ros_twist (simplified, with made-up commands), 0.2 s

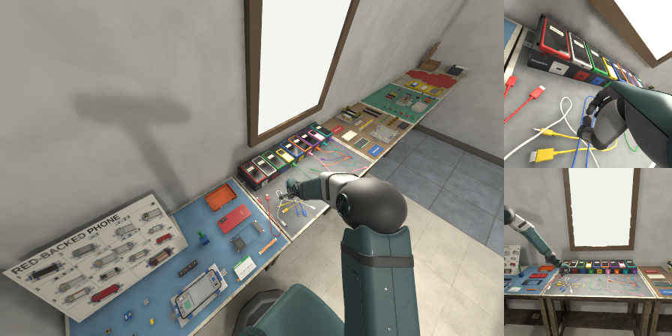R 424 479 63, -1 -1 -100, 63 78 -1, 0, tips 18 37 104, 20 56 104, 6 43 73. Base. Head 52 50. Camera -13 234 825, 40 51 -77, 79 -62 0

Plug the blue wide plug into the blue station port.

twist: {linear: {x: 0.181, y: 0.135, z: 0.001}, angular: {x: 0.02, y: 0.00, z: -0.06}}
gripper: {position: 0.008}
thumb: {thumb_x: 0.000, thumb_y: 0.000, thumb_z: 0.000}
index: {index_x: 0.000, index_y: 0.000, index_z: 0.000}
middle: {middle_x: 0.000, middle_y: 0.000, middle_z: 0.000}
cmd_vel: {linear: {x: 0.000, y: 0.000}, angular: {z: 0.00}}
head: {pan: 0.00, tilt: 0.00}
